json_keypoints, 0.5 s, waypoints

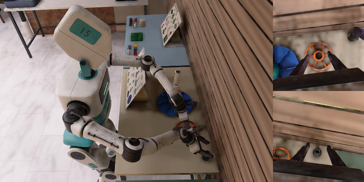R 734 -151 93, 70 10 -71, 14 -99 0, 76. L 632 38 64, 34 5 -94, 14 -99 0, 80. Base. Camera 446 -817 1212, -11 70 -71, 99 11 -5
{"right": {"points": [650.0, -162.9, 177.8, 727.5, -103.5, 93.2, 741.0, -198.2, 93.2]}, "left": {"points": [591.0, 32.3, 176.5, 638.8, -11.8, 63.8, 624.7, 87.7, 63.7]}, "base": [0.0, 0.0, 0.000]}

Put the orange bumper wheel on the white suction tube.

{"right": {"points": [649.9, -162.9, 178.0, 727.3, -103.5, 93.4, 740.9, -198.2, 93.4]}, "left": {"points": [590.9, 33.7, 138.9, 638.8, -10.4, 26.3, 624.7, 89.0, 26.1]}}
